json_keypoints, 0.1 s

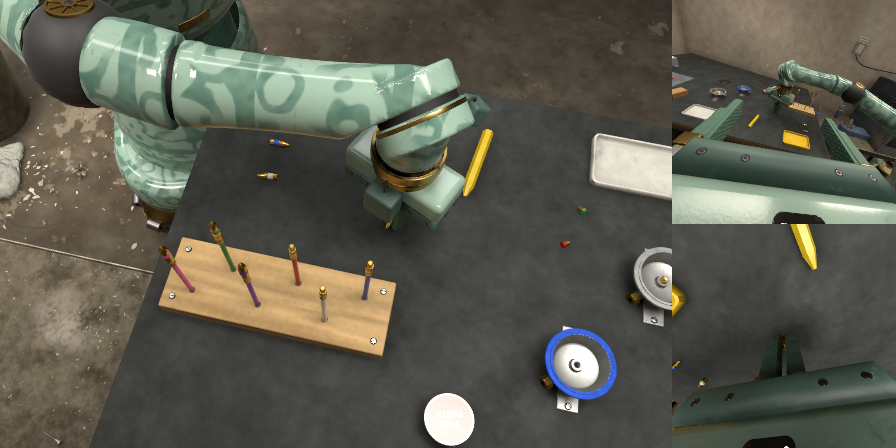R 679 -15 12, 0 0 -100, 97 25 0, 7. L 454 259 241, 67 -74 -10, -74 -67 6, 110. Camera 861 -238 627, -32 24 -92, 60 80 0
{"right": {"points": [678.9, -15.2, 132.0, 666.2, -18.5, 12.0, 692.6, -11.5, 12.1]}, "left": {"points": [373.4, 347.5, 252.9, 405.7, 215.1, 245.1, 501.4, 302.8, 237.0]}}

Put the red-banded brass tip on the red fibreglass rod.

{"right": {"points": [680.4, -14.8, 127.4, 669.0, -17.8, 7.3, 693.4, -11.4, 7.5]}, "left": {"points": [374.7, 347.4, 252.7, 407.0, 215.1, 244.8, 502.7, 302.7, 236.7]}}
